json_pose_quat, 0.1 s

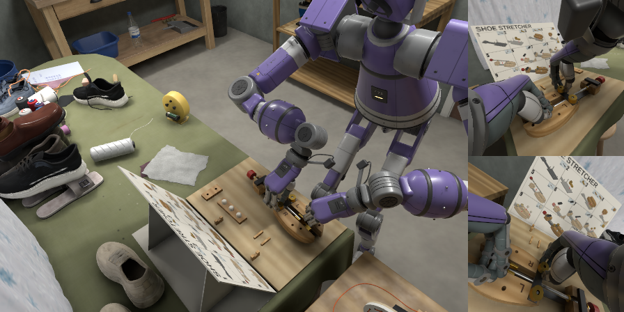R 487 -54 800, 5 -1 -100, 96 -28 5, 12, tips 8 33 124, 24 61 125, 6 60 125, -10 43 56. L 458 35 801, -11 -48 -87, -88 45 -14, 0, tips 15 -42 124, 22 -51 126, 4 -50 125, -11 -45 118. Base. Camera 1008 325 1595, -50 -53 -68, -67 74 -8
{"right": {"position": [0.487, -0.054, 0.800], "rotation": [0.018, 0.801, 0.598, 0.016], "gripper": 0.012, "thumb": [0.008, 0.033, 0.124], "index": [0.024, 0.061, 0.125], "middle": [0.006, 0.060, 0.125], "ring": [-0.010, 0.043, 0.056]}, "left": {"position": [0.458, 0.035, 0.801], "rotation": [0.174, 0.490, -0.834, 0.185], "gripper": 0.000, "thumb": [0.015, -0.042, 0.124], "index": [0.022, -0.051, 0.126], "middle": [0.004, -0.050, 0.125], "ring": [-0.011, -0.045, 0.118]}, "base": [0.000, 0.000, 0.000]}

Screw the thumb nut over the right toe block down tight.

{"right": {"position": [0.488, -0.053, 0.802], "rotation": [0.017, 0.701, 0.713, 0.014], "gripper": 0.017, "thumb": [0.013, 0.029, 0.125], "index": [0.024, 0.063, 0.125], "middle": [0.006, 0.064, 0.126]}, "left": {"position": [0.456, 0.035, 0.794], "rotation": [0.180, 0.491, -0.833, 0.182], "thumb": [0.015, -0.045, 0.123], "index": [0.021, -0.047, 0.124], "middle": [0.004, -0.050, 0.124], "ring": [-0.012, -0.052, 0.122]}}
